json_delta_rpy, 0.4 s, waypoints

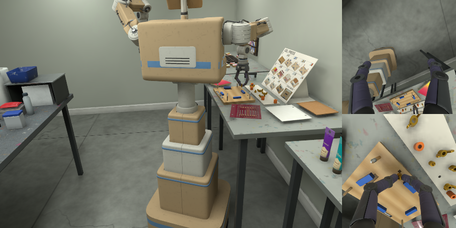R 452 -259 882, 0 -1 -100, -35 -94 1, 6, tips 0 -10 144, 0 13 146. L 393 430 1130, 0 0 -100, 99 -12 0, 126, tips 0 75 146, 0 -74 147. Base. Camera -1275 -420 1412, 85 35 -40, 35 -93 -6

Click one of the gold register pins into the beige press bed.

{"right": {"position": {"x": -1.9, "y": -0.7, "z": -10.0}, "rotation": {"roll": 0.1, "pitch": -0.3, "yaw": 0.2}, "grip": 0.00, "thumb": {"thumb_x": 0.0, "thumb_y": 38.0, "thumb_z": -29.1}, "index": {"index_x": 0.0, "index_y": -54.3, "index_z": -52.4}}, "left": {"position": {"x": -0.2, "y": -0.8, "z": 0.6}}, "base": {"forward": -0.2, "left": -0.1, "turn_left": 0.1}}
